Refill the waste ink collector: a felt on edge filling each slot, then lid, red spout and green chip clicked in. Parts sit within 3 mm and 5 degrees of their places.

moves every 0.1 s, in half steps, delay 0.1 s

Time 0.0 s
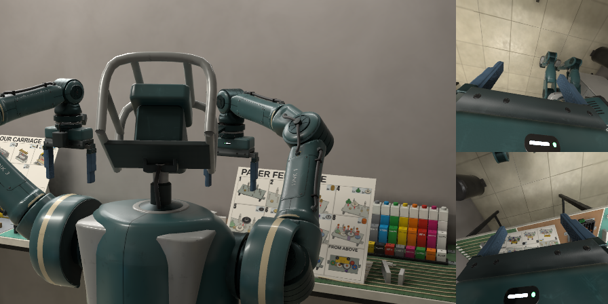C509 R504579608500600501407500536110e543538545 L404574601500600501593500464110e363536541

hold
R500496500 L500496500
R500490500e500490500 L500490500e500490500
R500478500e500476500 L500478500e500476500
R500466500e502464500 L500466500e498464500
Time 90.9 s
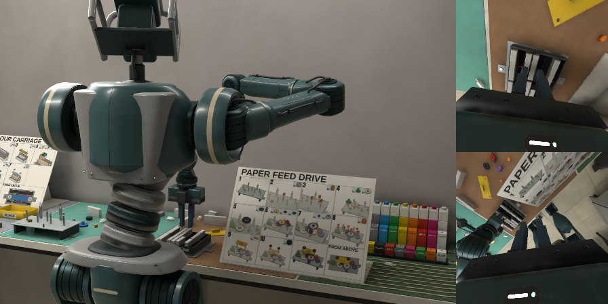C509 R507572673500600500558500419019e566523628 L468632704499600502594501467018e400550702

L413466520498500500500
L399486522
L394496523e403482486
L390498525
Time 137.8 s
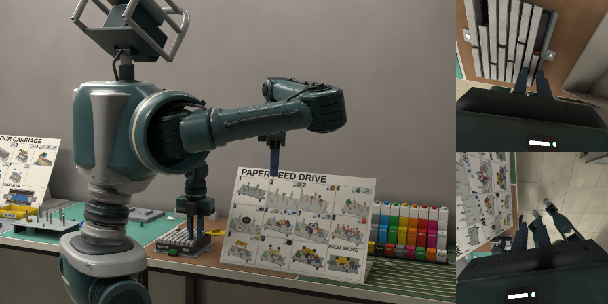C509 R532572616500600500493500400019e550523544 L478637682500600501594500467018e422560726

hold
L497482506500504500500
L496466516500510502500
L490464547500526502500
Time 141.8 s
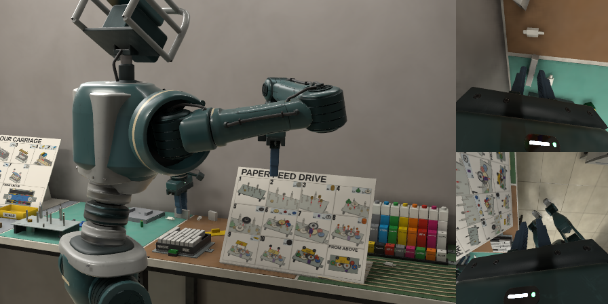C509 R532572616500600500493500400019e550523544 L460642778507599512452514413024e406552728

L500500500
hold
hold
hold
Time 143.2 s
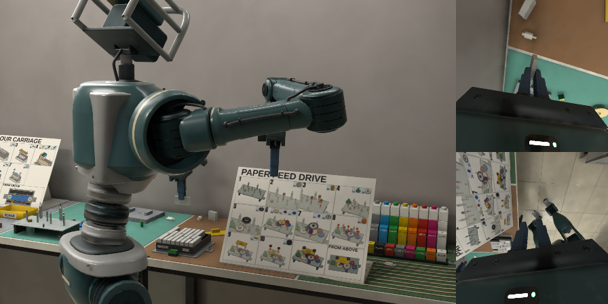C509 R532572616500600500493500400019e550523544 L461626767504599513475513404008e399545727

L533494397496436500500
L535500397496438500500
L535500397496438500500
L533502397496436500500
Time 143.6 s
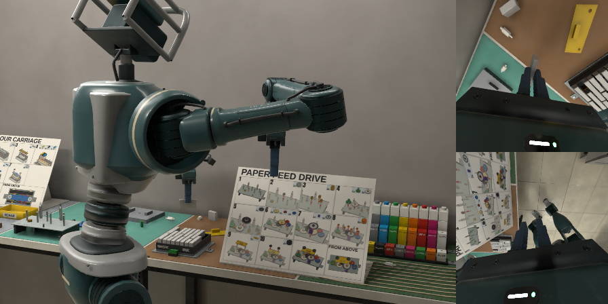C509 R532572616500600500493500400019e550523544 L468625746499599511519511403008e399545727

L533502395494436497500e534502506
L533500397496438498500
L535498397496438498500
L535500395496436498500
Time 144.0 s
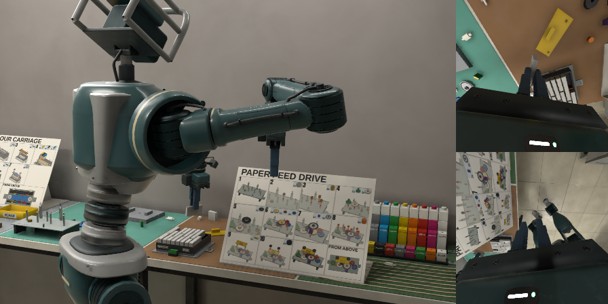C509 R532572616500600500493500400019e550523544 L475625724496600507560508421008e406546728

L535504397496436498500
L532508405498442496500
L528514417498448496500
L517522446498464498500
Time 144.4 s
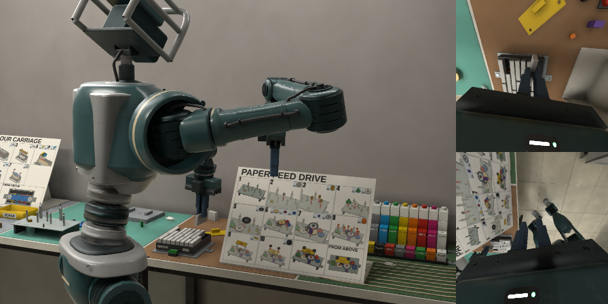C509 R532572616500600500493500400019e550523544 L482626703496600504588505454008e417550728

L507528475498478498500
L503520494
hold
hold
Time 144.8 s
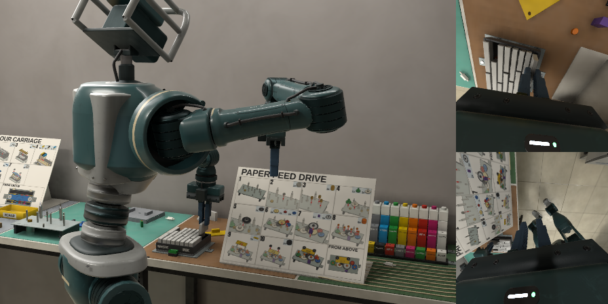C509 R532572617500600500493500400019e550523544 L484630698497600502594504467008e421554728

hold
hold
L498506498497500494500
L498514498496500485500
L498520498495500487500e482500500
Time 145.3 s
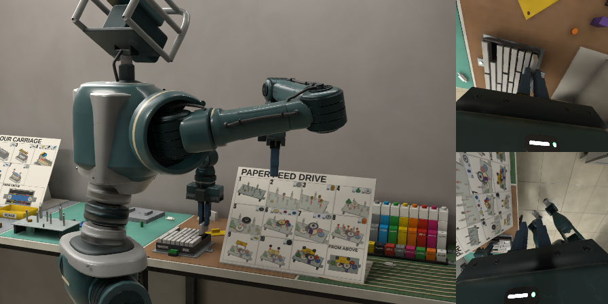C509 R532572616500600500493500400019e550523544 L484631698500600501594501467008e420554728

L498520500
L500520500
L500520500
L500516500
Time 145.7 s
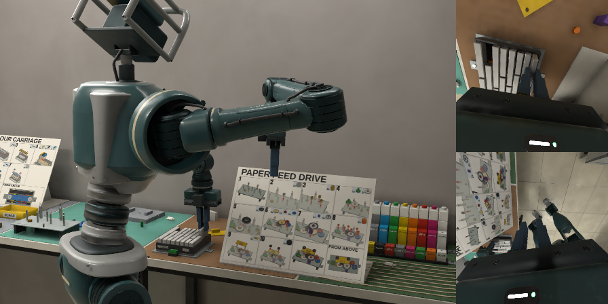C509 R532572616500600500493500400019e550523544 L484635698504600500594496467008e418554728

L500512500500500500511
hold
hold
hold
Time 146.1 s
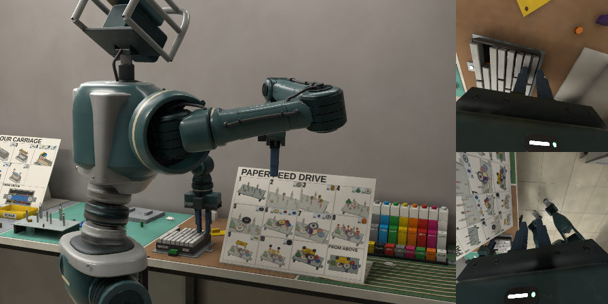C509 R532572616500600500493500400019e550523544 L484637698504600500594496467019e418555727

hold
hold
L499484506500498500500
L500466516500492498511
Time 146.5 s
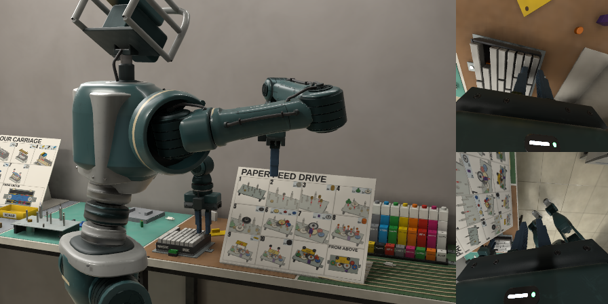C509 R532572616500600500493500400019e550523544 L483637698504600500594497467019e418555727

L506464549503476494500
L510474582505460493500
L512486604507452491500
L511494612509448491500
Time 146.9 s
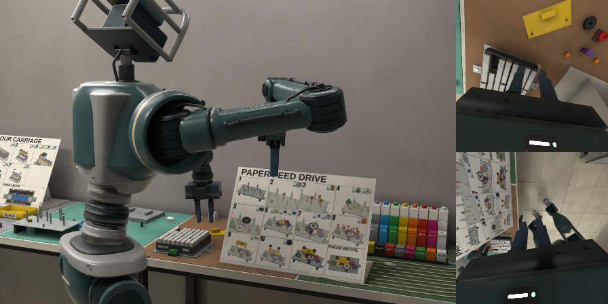C509 R532572616500600500493500400019e550523544 L485631710507600503599493487030e413552728

L510500616509446491500e490490501
L512500616509448491500
L512500616511448491500
L508500614513448494500
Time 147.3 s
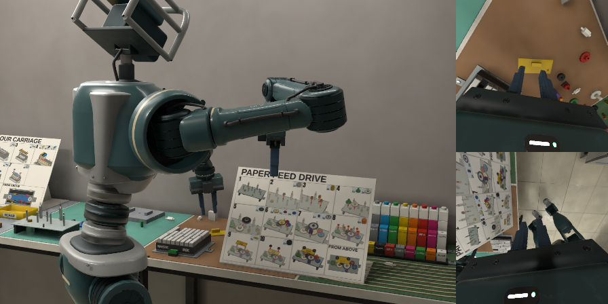C509 R532572616500600500493500400019e550523544 L487630735511599513596486524030e411550728

L508502616513446495500
L508504614513448495500
L508514604512452497500
L507522592512456499500e549514494
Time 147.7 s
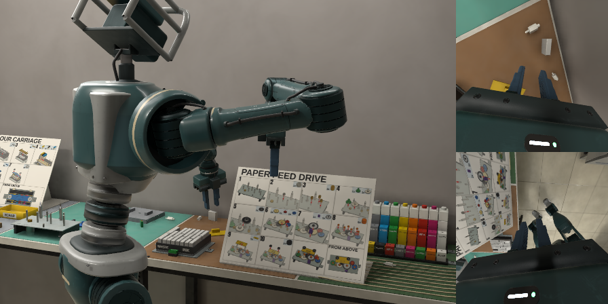C509 R532572616500600500493500400019e550523544 L488631759507597525580480557030e415552728

L505530559510470499500e543514495
L502532531506484499500
L501520508
L500508502
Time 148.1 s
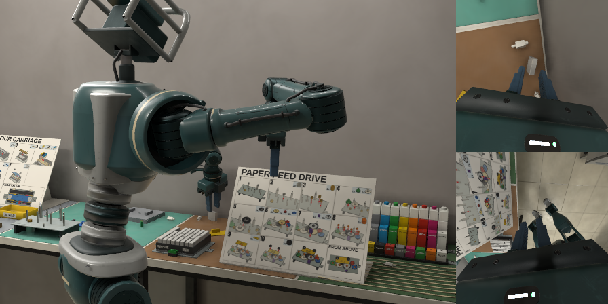C509 R532572616500600500493500400019e550523544 L489637770502595530567476570030e424556727

hold
hold
L500508504500498500496
L499518508
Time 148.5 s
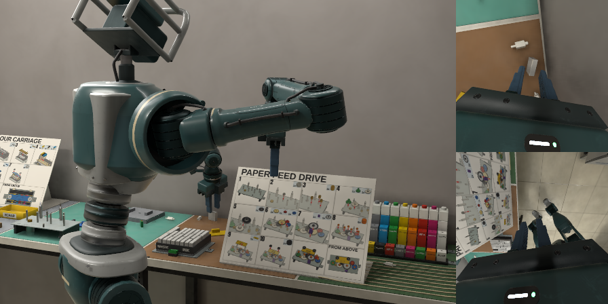C509 R532572616500600500493500400019e550523544 L489637770502595531567476570030e424556727

L499522508
L499518506
L500512504
hold
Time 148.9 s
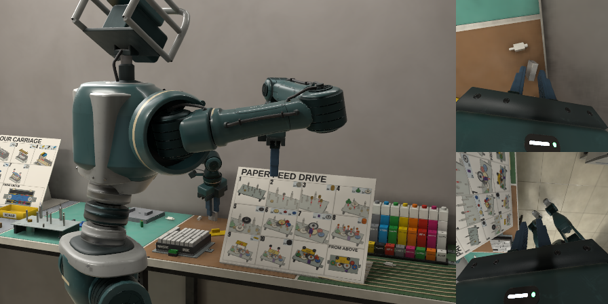C509 R532572616500600500493500400019e550523544 L489641772502595530567476571026e426558726

L502504500
hold
L500500500500498502474
hold
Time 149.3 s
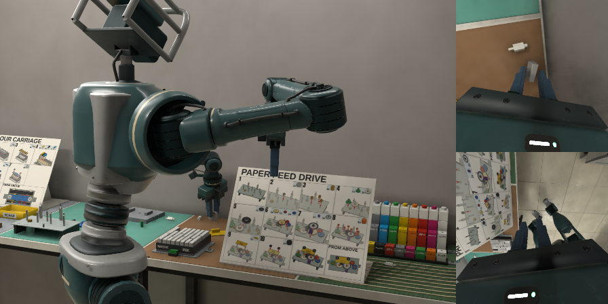C509 R532572616500600500493500400019e550523544 L489642772502595530567476571026e427559726

L500500500500500500500
hold
hold
hold
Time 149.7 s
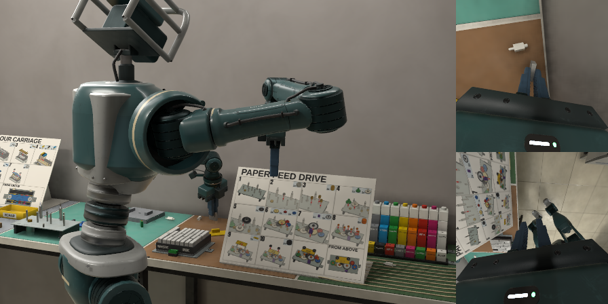C509 R532572616500600500493500400019e550523544 L489642772501595530566476571008e427559726

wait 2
L498486496
L499466488500502500500
L497442475500510502500
L492430463498520504500
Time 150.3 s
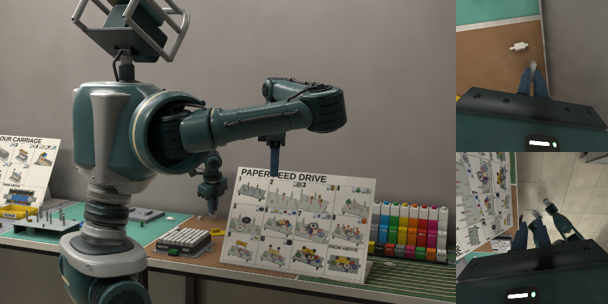C509 R532572617500600500493500400019e550523544 L489639771502595530567476571008e425557726

L483438442496532503500
L473452422495544505500e435466506
L465472409495548507500e437470502
L461488405495548509500
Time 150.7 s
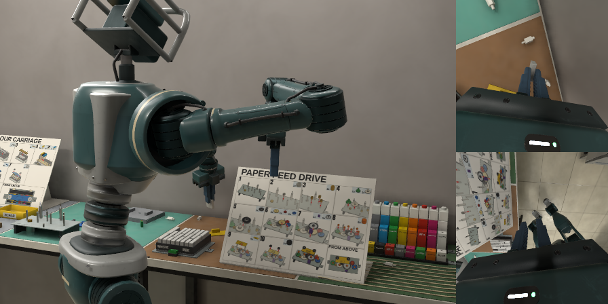C509 R532572616500600500493500400019e550523544 L485626759505596528581479554008e413550728

L459498402495550509500
L457502404497550510500
L456502402497550510500
L456502402497548510500
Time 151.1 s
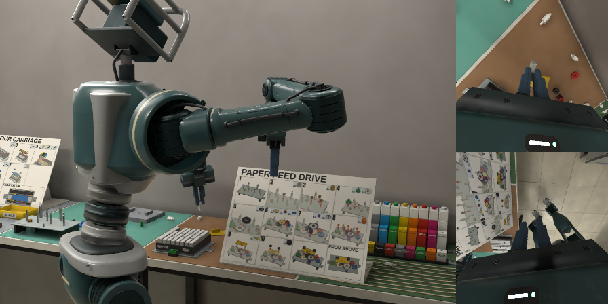C509 R532572616500600500493500400019e550523544 L477624739509597524596486523008e402547728

L457502404499548508500
L457504406499548508500
L462510415499544508500
L468516428501538508500
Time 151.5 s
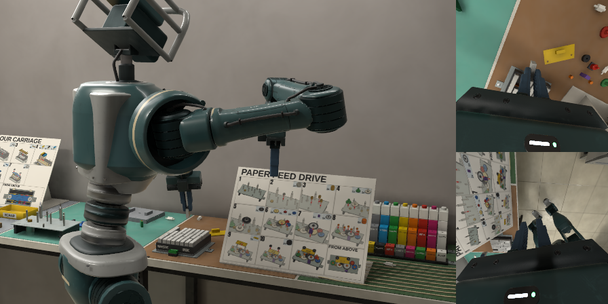C509 R532572616500600500493500400019e550523544 L468625719510597520599492487008e394546726

L481524455501528506500
L494526481500516502500
L498518496
hold
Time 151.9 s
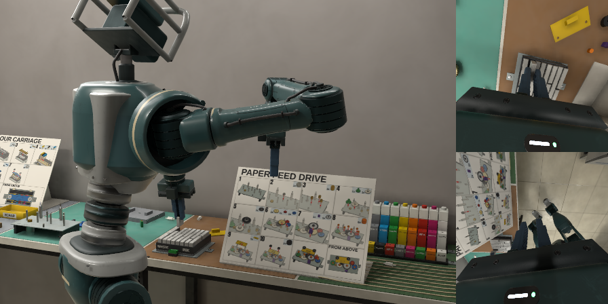C509 R532572616500600500493500400019e550523544 L464629708511598519594496467008e394548726

hold
hold
L502508500
L500514500500500502500
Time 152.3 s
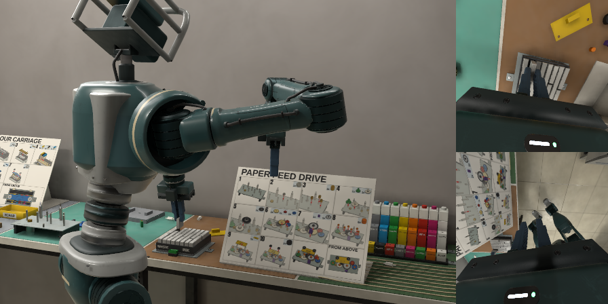C509 R532572616500600500493500400019e550523544 L464630708511598518594496467008e394548726

L500520500
L500520500
L500520500e510500503
L500518500
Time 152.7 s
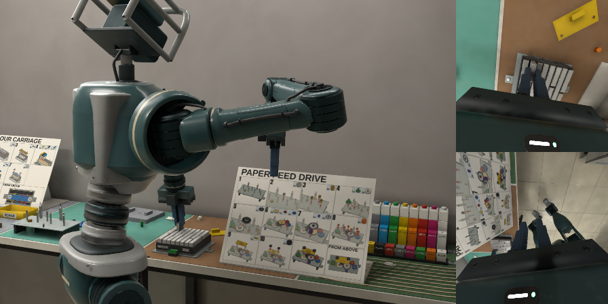C509 R532572616500600500493500400019e550523544 L464634708510598518594497467008e396549726

L500514500
L500510500500500500511
hold
L500502500
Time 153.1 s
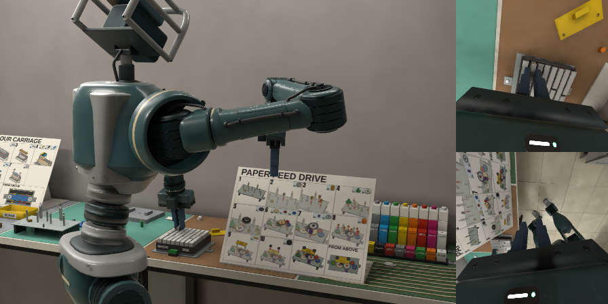C509 R532572616500600500493500400019e550523544 L464637708510598518594497466014e398550726

hold
hold
hold
L496484502
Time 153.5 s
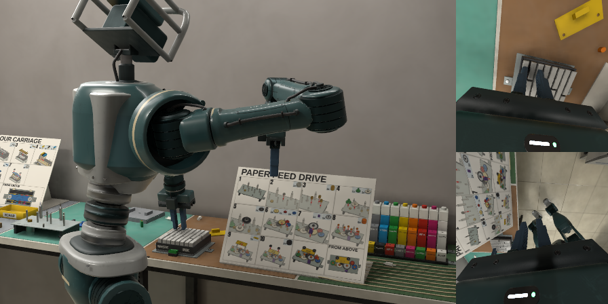C509 R532572616500600500493500400019e550523544 L464637708510598518594497466019e398550726

L489470507
L476466531498502502500
L461476558496502503540
L452486579494502503540
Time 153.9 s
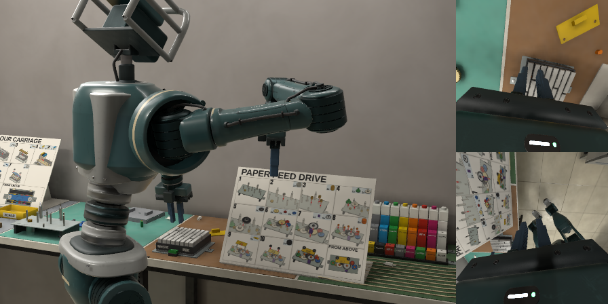C509 R532572616500600500493500400019e550523544 L460631712509598517594497466019e393547725

L449496587494504503540
L447498590494504503540
L447500588496504503540
L447500590496504503540
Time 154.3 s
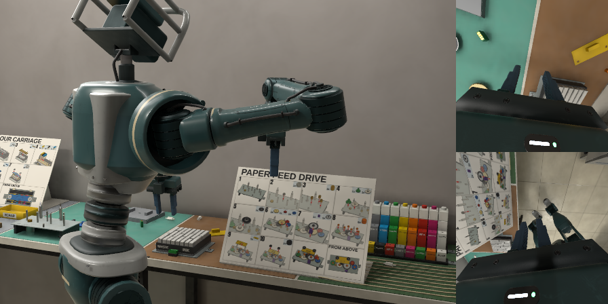C509 R532572616500600500493500400019e550523544 L449630731507599512593498464051e380541721

L447502588493506505540
L447502590493506505540
L447500588496504503536
L447500588496504503500
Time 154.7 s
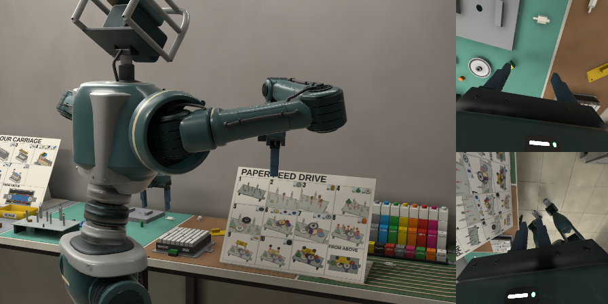C509 R532572616500600500493500400019e550523544 L438630750505600507592498460087e376539719

L447500588493504505500
L447502590493504505500
L449504588495504505500
L454514579496504503500
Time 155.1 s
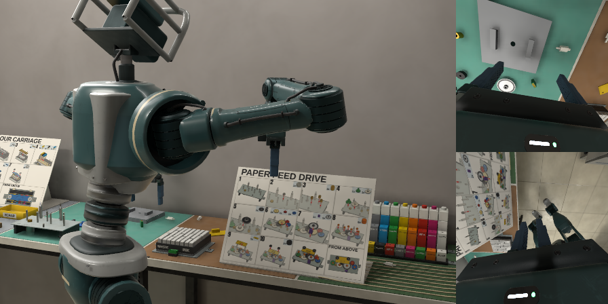C509 R532572616500600500493500400019e550523544 L426631768502600503591499458109e378540720

L462524564496504503500
L475532539
L490532515
L498520504
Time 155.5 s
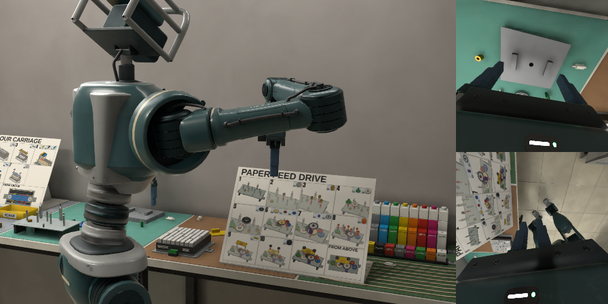C509 R532572617500600500493500400019e550523544 L420636780501600500590499456109e386544723

hold
L500500500
hold
L500502500
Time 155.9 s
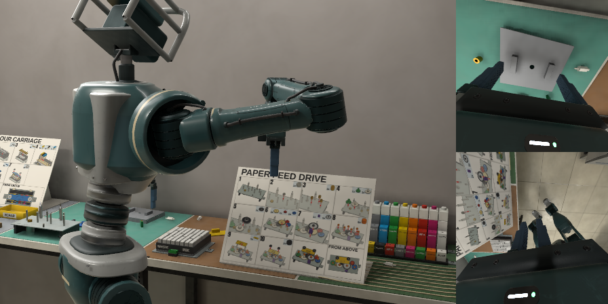C509 R532572616500600500493500400019e550523544 L420637780500600500590500456109e387545724

L500512500e509500505
L502524498500500502500
L502528500
L498526498
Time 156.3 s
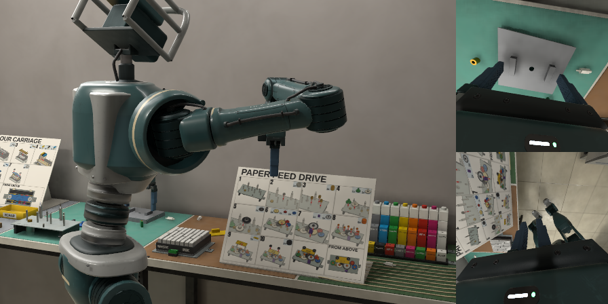C509 R532572616500600500493500400019e550523544 L420641780500600500590500456109e389545724

L498518500
L500510500
hold
hold
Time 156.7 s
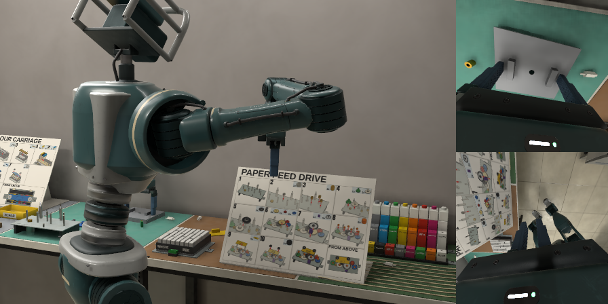C509 R532572616500600500493500400019e550523544 L420644780500600500590500456109e391547725

L500500500500498500460
L500500500500498500460
L500500500500500500460
L500500500500500500460
L500500500500500500490
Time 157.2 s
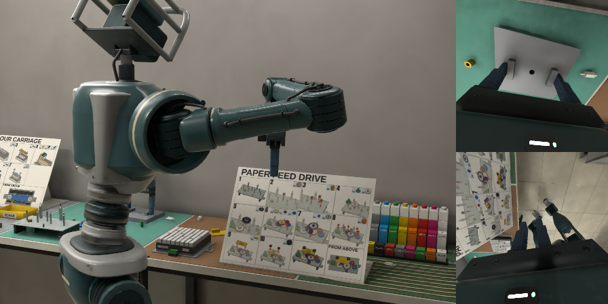C509 R532572616500600500493500400019e550523544 L420644780500600500590500457092e391547725

L500500500500500500490
L500500500500500500490
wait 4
L500480500
L502458498500502500500
L510434487500512500500
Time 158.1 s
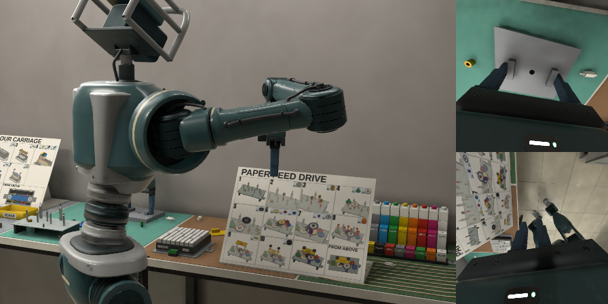C509 R532572617500600500493500400019e550523544 L420643780500600500590500457091e390547724

L520424468500524500500
L533440442500534500500
L546464419498542500500
L554486406498546500500
